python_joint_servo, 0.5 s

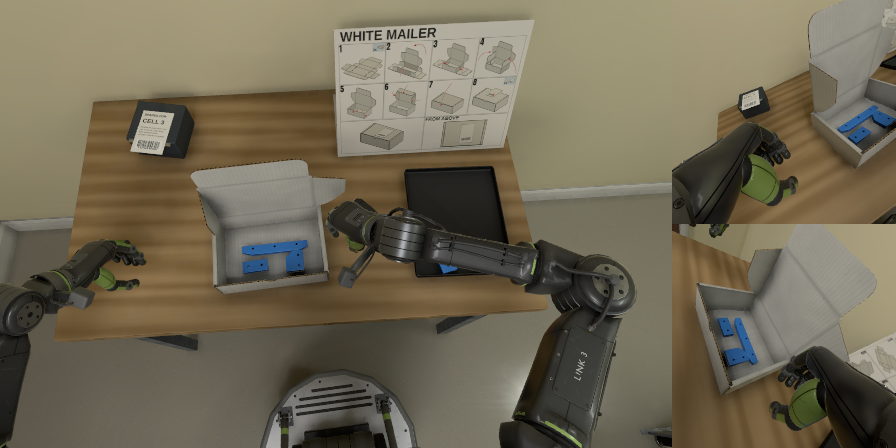R joints 84 42 -85 113 63 -62 41, 481 -68 122, 0 1 -100, 81 59 1, 30, tips 15 25 124, 21 69 126, 4 69 125, -13 69 121, -28 71 109. L joints 20 70 -8 107 86 -67 16, 460 345 141, -5 -33 -94, -99 17 -1, 26, tips 15 -26 124, 21 -67 125, 4 -67 126, -12 -67 121, -27 -70 109. Torso joints 424. Base. Camera 208 -12 938, 35 -5 -93, -13 -99 0
right.servo_j([1.458, 0.724, -1.485, 1.972, 1.093, -1.087, 0.707])
right.gripper.move(0.030)
right.move_thumb(0.015, 0.025, 0.124)
right.move_index(0.021, 0.069, 0.126)
right.move_middle(0.004, 0.069, 0.125)
right.move_ring(-0.013, 0.069, 0.121)
right.move_little(-0.028, 0.071, 0.109)
left.servo_j([0.355, 1.227, -0.144, 1.867, 1.493, -1.170, 0.278])
left.gripper.move(0.026)
left.move_thumb(0.015, -0.026, 0.124)
left.move_index(0.021, -0.067, 0.125)
left.move_middle(0.004, -0.067, 0.126)
left.move_ring(-0.012, -0.067, 0.121)
left.move_little(-0.027, -0.070, 0.109)
torso.move(0.424)
base.move(0.000, 0.000, 0.000)

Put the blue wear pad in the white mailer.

right.servo_j([1.422, 0.963, -1.435, 1.899, 1.541, -0.959, -0.070])
right.move_middle(0.004, 0.069, 0.126)
left.servo_j([0.357, 1.226, -0.145, 1.866, 1.492, -1.171, 0.277])
left.move_index(0.021, -0.068, 0.125)
left.move_middle(0.004, -0.068, 0.125)
left.move_ring(-0.013, -0.067, 0.121)
left.move_little(-0.028, -0.070, 0.109)
base.move(0.000, 0.000, -0.001)
